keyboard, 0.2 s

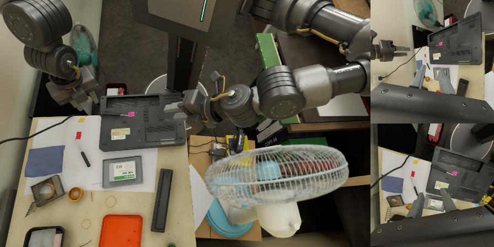R -250 577 290, 0 100 0, 83 0 56, 40. L 18 515 240, -67 71 22, 67 71 -23, 32. Base. Camera 1529, 9 92 37, 99 -10 0

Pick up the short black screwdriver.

R> a16 f32 s41 L> d1 s3
